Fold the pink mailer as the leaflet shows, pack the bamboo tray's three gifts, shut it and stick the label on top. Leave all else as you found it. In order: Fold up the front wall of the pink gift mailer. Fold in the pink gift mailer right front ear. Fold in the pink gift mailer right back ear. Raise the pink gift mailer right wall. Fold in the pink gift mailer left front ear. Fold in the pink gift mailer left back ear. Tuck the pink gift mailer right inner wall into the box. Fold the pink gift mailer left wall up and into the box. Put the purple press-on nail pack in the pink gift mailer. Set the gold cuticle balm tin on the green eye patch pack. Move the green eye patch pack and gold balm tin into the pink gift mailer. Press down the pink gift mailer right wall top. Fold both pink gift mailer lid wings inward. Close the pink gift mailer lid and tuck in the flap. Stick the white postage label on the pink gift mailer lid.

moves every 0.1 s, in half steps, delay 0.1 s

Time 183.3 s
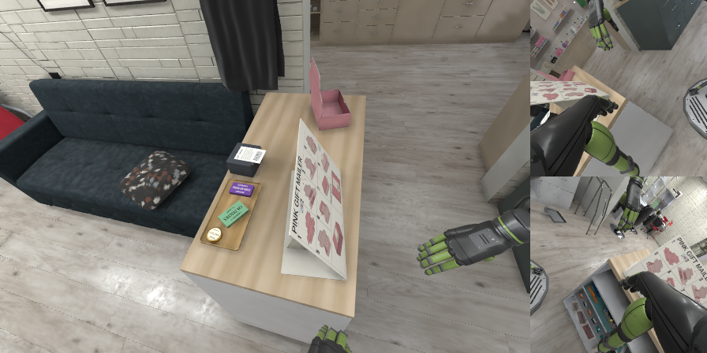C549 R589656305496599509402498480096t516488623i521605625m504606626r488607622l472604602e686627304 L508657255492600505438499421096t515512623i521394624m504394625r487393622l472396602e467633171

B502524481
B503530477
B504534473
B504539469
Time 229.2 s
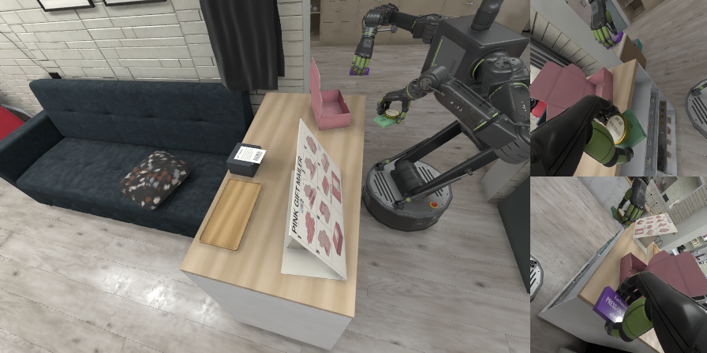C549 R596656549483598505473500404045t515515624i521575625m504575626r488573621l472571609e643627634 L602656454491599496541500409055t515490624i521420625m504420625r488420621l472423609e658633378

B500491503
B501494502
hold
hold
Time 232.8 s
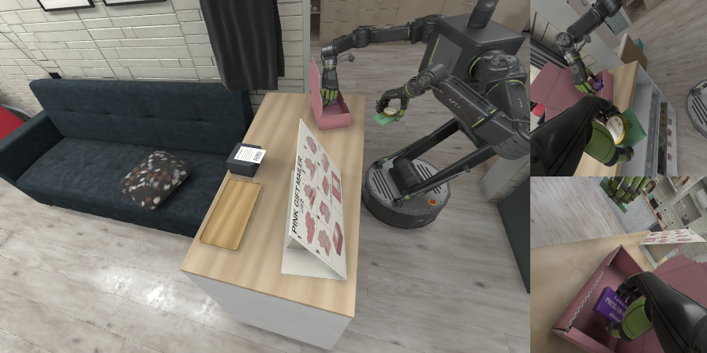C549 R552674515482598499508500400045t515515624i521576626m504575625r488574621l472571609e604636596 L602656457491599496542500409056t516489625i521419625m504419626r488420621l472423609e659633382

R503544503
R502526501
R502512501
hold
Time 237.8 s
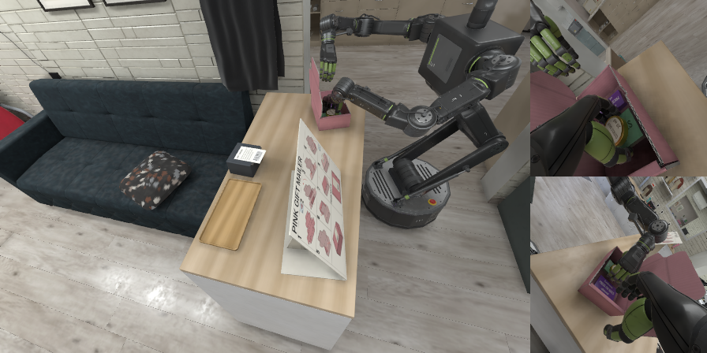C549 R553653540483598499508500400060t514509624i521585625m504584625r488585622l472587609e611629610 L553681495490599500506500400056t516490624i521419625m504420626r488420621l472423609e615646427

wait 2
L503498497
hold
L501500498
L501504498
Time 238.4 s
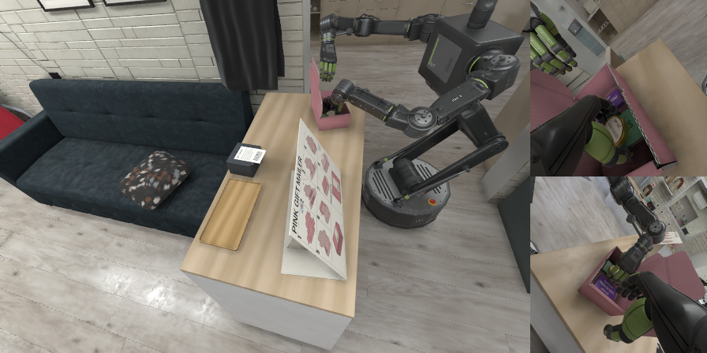C549 R553653540483598499507500400060t514509624i521585625m504584625r488585622l472587609e611629610 L553681495489599500506500400056t516490624i521419625m504420626r488420621l472423609e615646427

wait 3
L503500500t500495500i500502500m500502499
Lt500499500i499500500m500501500r500500501
Lt500502500i500498500m500498500r500498500l500498500
Lt500504500i500495500m500495500r500495500l500495500
Lt500507500i500491500m500490500r500491500l500488500
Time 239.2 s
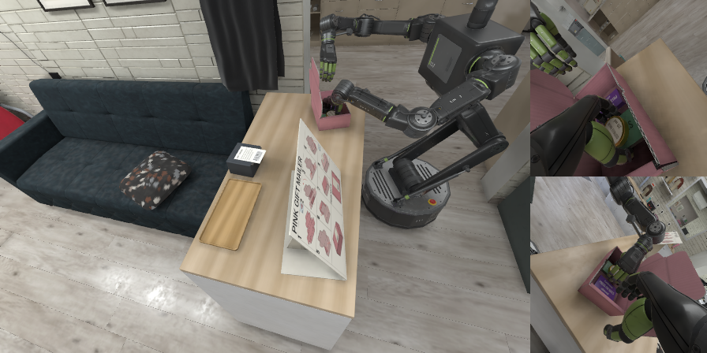C549 R553653540483598499508500400060t514509624i521585625m504584625r488585622l472587609e611629610 L553681496489599500506501400059t516492624i520419625m504419626r488419622l472422609e615646427

L501496498i501490500m500492500r500492500l500487499
L501476498t499502500i501491500m500496500
L503452500t499499500i501497500l500498499
L503436500i500501500l500499500
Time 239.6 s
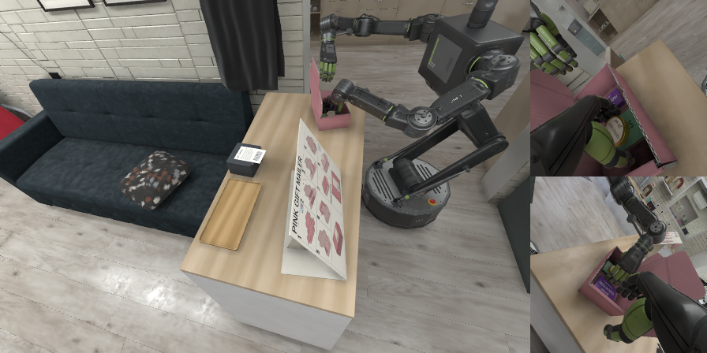C549 R553653540483599499508500400060t514509624i521585625m504584625r488585622l472587609e611629610 L553680495490599500506500400073t516498624i521409625m504410626r488411621l472409609e615646427

L503428500i500503500
L504420498t500499500l501500500e488452505
L507412498l500501500
L523416498
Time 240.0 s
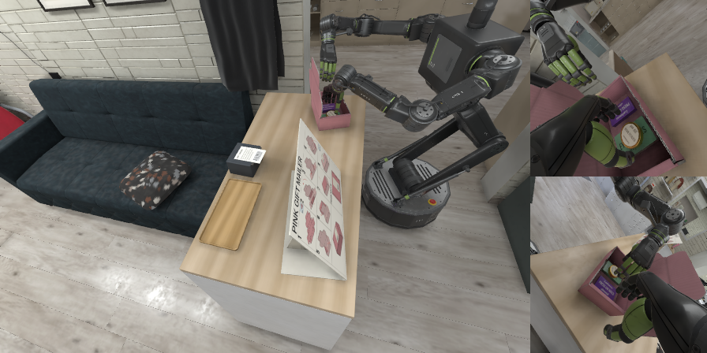C549 R553653540483598499508500400060t514509624i521585625m504584625r488585622l472587609e611629610 L553664496489599500505501400071t515496624i521410625m504410626r488410621l472408608e613638427

L534428500
L525456498l501501501
L510486498498500499500
hold
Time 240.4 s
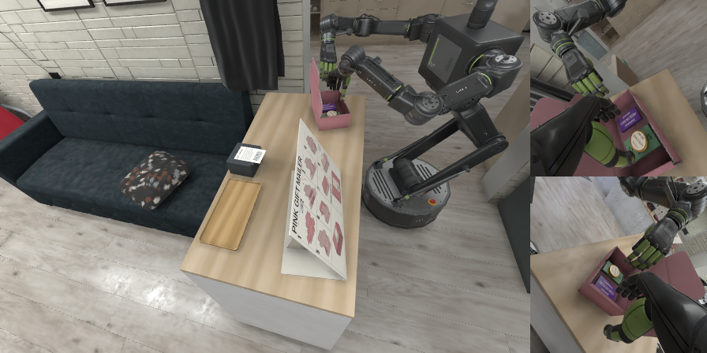C549 R553653540483598499507500400060t514509624i521585625m504584625r488585622l472587609e611629610 L558650496489599500505501400070t515496624i521411625m504410626r488410621l472409608e613631426

Ll500499500
hold
R504496498t500498500i499503501m500495498r500499500
Rt500492500i497510501m500481489r500484495l501494501
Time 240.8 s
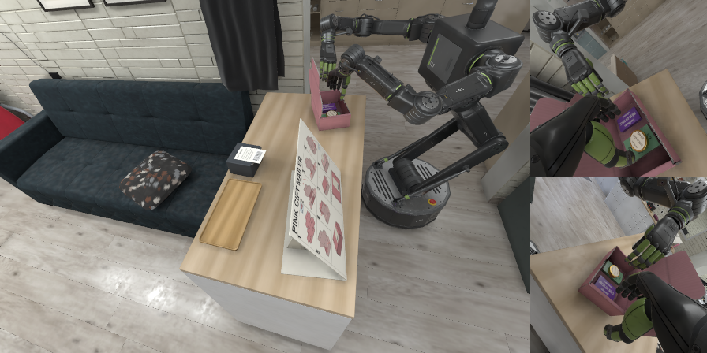C549 R553653540483599499508500400060t514509624i521585625m504584625r488585622l472587609e611629610 L558650496490599499505500400070t515496624i521411625m504410626r488410621l473409609e612630426

Rt501484500i496516500m501463470r501462477l504471495
Rt501483499i496515498m502468461r502459458l507453473
Rt501487498i497510497m502481463r502474455l506462454
Ri498505498r501492469l502483461
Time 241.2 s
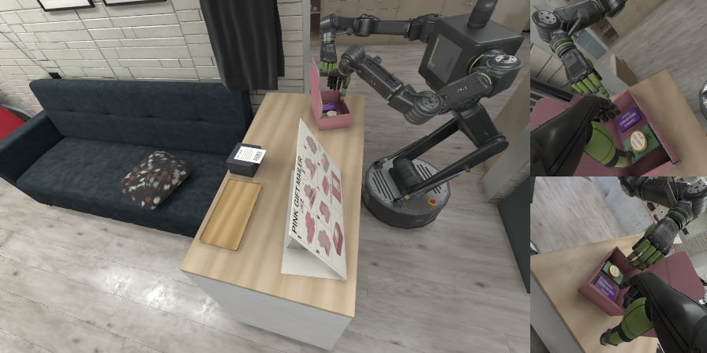C549 R553653540483598499508500400066t515494625i517601625m505549597r489547599l477555602e611629610 L558650496490599499505500400070t515496624i521411625m504410626r488410621l473409609e612631426

Rt500497499l500498480
Rm500500497l500501492
Rr500500498l500501496
Rl500501497
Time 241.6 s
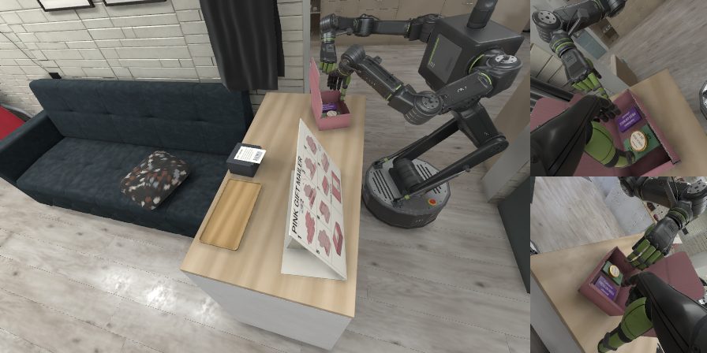C549 R553653540483598499507500400072t515488623i515606623m506544575r490539568l478538562e611629610 L558650496490599499505500400070t515496624i521411625m504410626r488410621l473409609e612631426

Rr500501499
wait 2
Rl501500500 Lt500501500i499498500m500504499
Lt500506500i498493500m500519492r500515497l500505501
Lt500512500i496488500m501540473r501540481l503529500
Lt500514499i495488499m502539458r502545461l507550480
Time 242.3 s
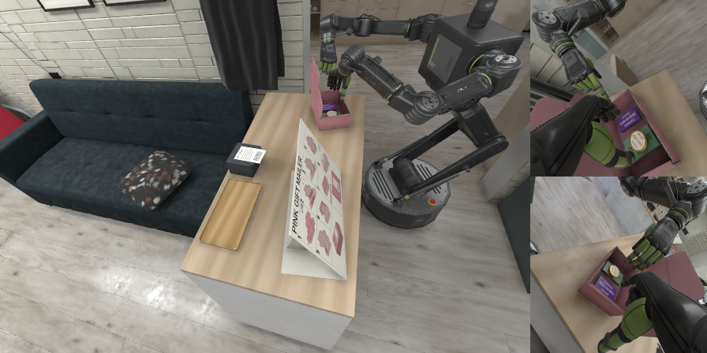C549 R553653540483598499508500400072t515488623i515606623m506544575r490540566l479539560e611629610 L558650496490599499505500400070t515497624i520408625m504417623r488414621l473411609e612631426

Lt500510498i496491498m503523463r502530452l506544455
Lm502505478r501511469l502518455
Lm500501491r501502488l499500474
Lt500501500m500501495r500500498l499497491
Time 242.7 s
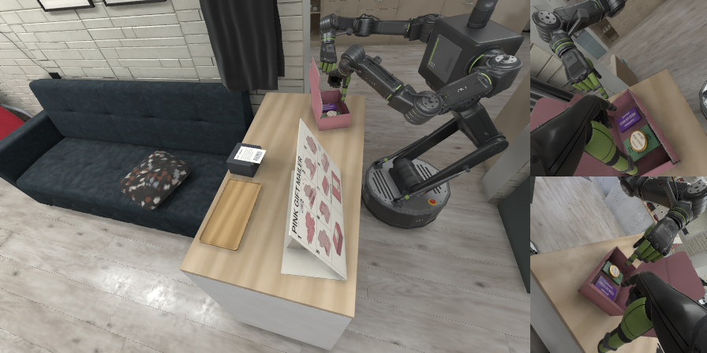C549 R553653540483598499508500400072t515488623i515606623m506544575r490540566l479539560e611629610 L558650496490599499505500400071t515511623i515395624m506455579r490459572l479463570e612631426

Lr500500495l501500496
hold
Lr500500498
Lr500500499
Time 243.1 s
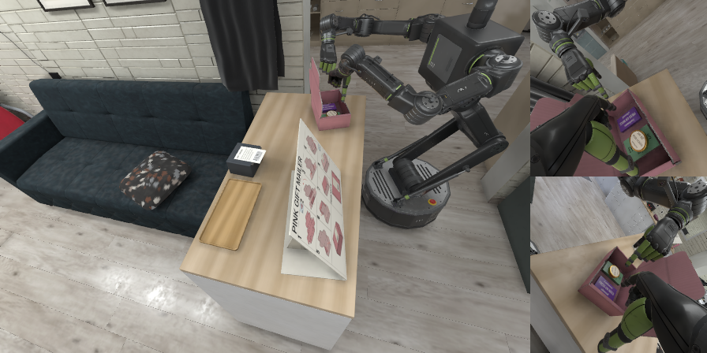C549 R553653540483598499508500400072t515488623i515606623m506544575r490540566l479539560e611629610 L558650496490599499505500400072t515512623i515394624m506456575r490460567l479461560e612631426

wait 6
R493528462500502497500t500506502i500494502e486504477 L487450494505488504500t500497501i500503501
R485554432501504493500t500517501i500481502 L469402489509478505500t500489502i500512502
R490542447t500516501 L464384487510474506500t500489501
R499512480i500488500 L465392488509472505500t500488500i500513500
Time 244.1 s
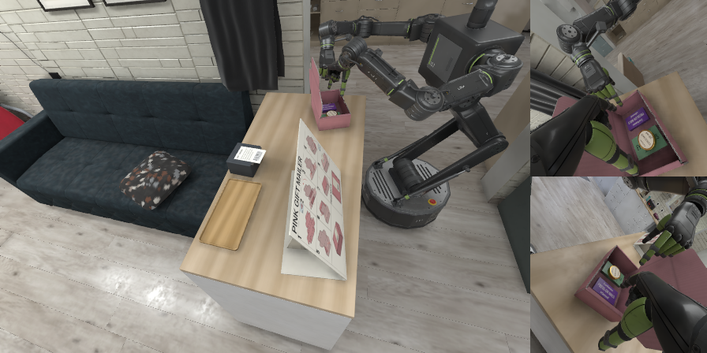C549 R551659533486599499506500400062t515494625i515598625m506544575r490540566l479539560e608630605 L555639495488599502514504401066t515508624i515399625m506456574r490460567l479461560e612625427

Rt500510500i500489500 L467400495512466508500t500491500i500511500e501444511
Rt500514500i500488500 L469410499516458509500t500489500i500511500e506452500
Rt500513500i500488500 L473438501519450511500t500487500i500512500
Rt500510500i500495500 L478464504521444513500i500510500
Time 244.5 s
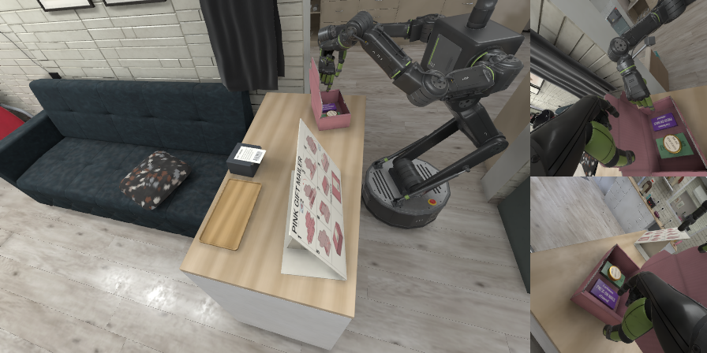C549 R551661531486599499506500400036t515511625i515580626m506544575r490540566l479539560e607631604 L547618494482598507538514409043t515494625i515415626m506456574r490460567l479461560e612613429

Rt500499500i500498500 L479482509522442511500t500492500i500505500
Rt500503499i500493499m500500498r500500498l500500499 L481486510522442511500t500498500i500503500
Rt500499500i500498500m500500499r500500499 L484490513522442511500t500498500i500501500
R503498500t500505499i500495499m500500499r500500499 L485490514524442512500i500503500
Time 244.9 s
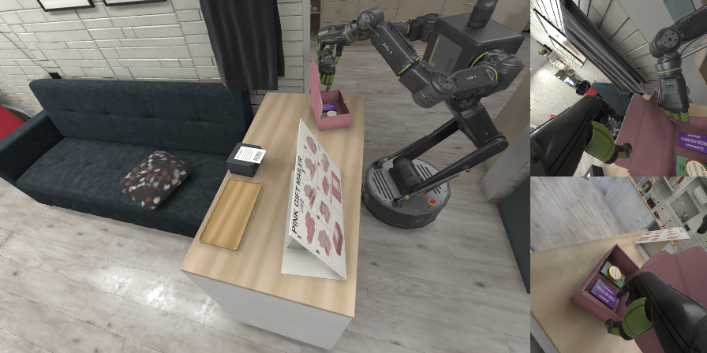C549 R551661531486599499506500400026t515518624i515573625m506544574r490540566l479539560e607631604 L541612495470595512570531436028t515483625i515424626m506456574r490460567l479461560e614613425

Rt500502500i500502500m500500501r500500501l500500501 L484490513524442512500t500494499i500507499m500500498r500500498l500500498
Rt500504500i500497500r500500501l501500500 L484492513522442511500t500499500i499500500m499500500r500500499l500500499
Rt500500501i500502501 L484492513522442511500i500498500m500500501
L487492512519446511500m500500501l500500501
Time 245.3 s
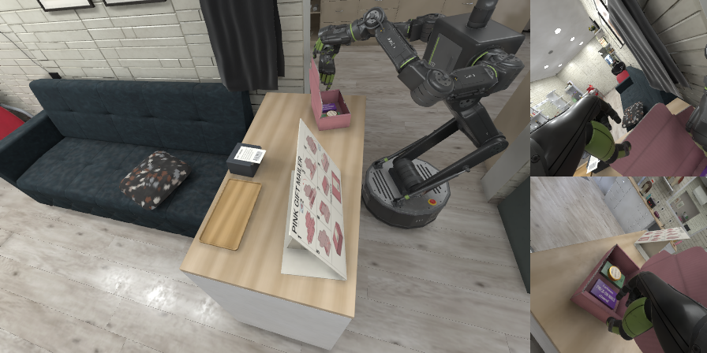C549 R551661531486599499506500400021t515521624i515571625m506544574r490540566l479539560e607631604 L536610498457589512587545478022t515480624i515429625m506456573r490460565l479461559e613612427

L493494508512466508500e492490530
hold
hold
hold
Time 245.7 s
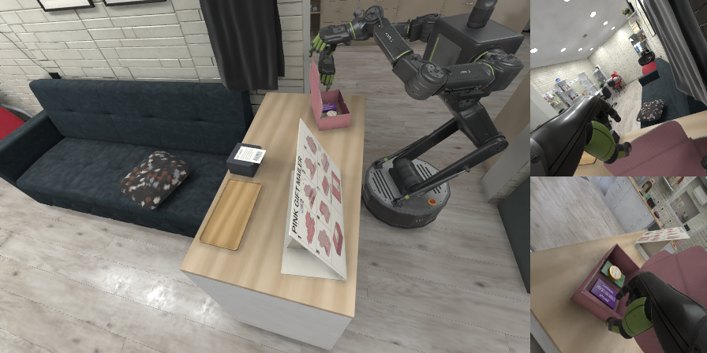C549 R551661531486599499506500400022t515521625i516572626m506544574r490540566l479539559e607631604 L534610500450586508586550505026t515482625i515425625m506456574r490460566l478461559e611611434

hold
hold
R501516498 L500514500
R501536498 L500530500
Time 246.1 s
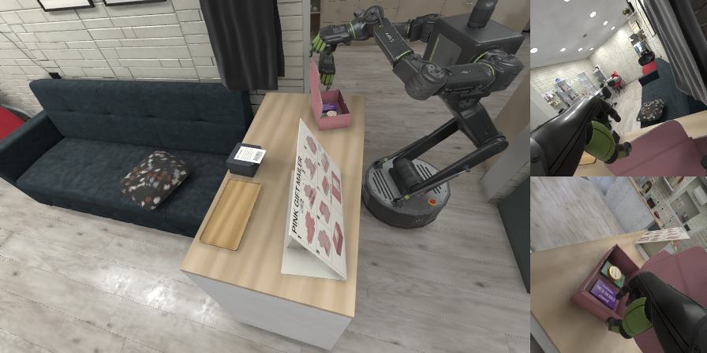C549 R551661531486599499506500400022t515521625i516572626m506544574r490540566l479539559e607631604 L534610500450586508586550504026t515482625i515425625m506456574r490460566l478461560e611611433

R501544498 L500536497
R501540498 L500534497
R501542498 L501536498
R501538498 L501532498
